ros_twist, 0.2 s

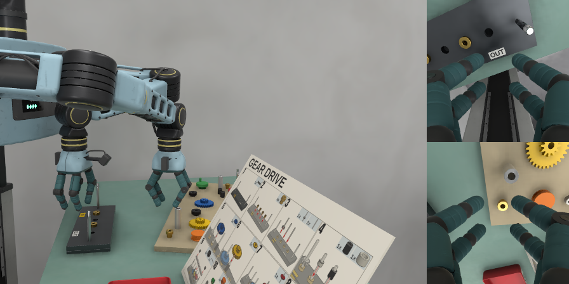R 413 82 108, 0 0 -100, 100 3 0, 28, tips 19 -22 131, 19 22 131, -19 22 131, -19 -23 131. L 195 8 110, 0 0 -100, 0 -100 0, 29, tips 19 22 131, 19 -23 131, -19 -22 131, -19 22 131. Base. Camera 656 -790 424, -15 97 -17, 99 15 3

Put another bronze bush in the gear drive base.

right_twist: {linear: {x: 0.000, y: 0.000, z: 0.000}, angular: {x: 0.00, y: 0.00, z: 0.00}}
right_gripper: {position: 0.028}
right_thumb: {thumb_x: 0.000, thumb_y: 0.000, thumb_z: 0.000}
right_index: {index_x: 0.000, index_y: 0.000, index_z: 0.000}
right_middle: {middle_x: 0.000, middle_y: 0.000, middle_z: 0.000}
right_ring: {ring_x: 0.000, ring_y: 0.000, ring_z: 0.000}
left_twist: {linear: {x: 0.000, y: 0.000, z: 0.000}, angular: {x: 0.00, y: 0.00, z: 0.00}}
left_gripper: {position: 0.028}
left_thumb: {thumb_x: 0.000, thumb_y: 0.000, thumb_z: 0.000}
left_index: {index_x: 0.000, index_y: 0.000, index_z: 0.000}
left_middle: {middle_x: 0.000, middle_y: 0.000, middle_z: 0.000}
left_ring: {ring_x: 0.000, ring_y: 0.000, ring_z: 0.000}
cmd_vel: {linear: {x: -0.009, y: 0.028}, angular: {z: -0.37}}
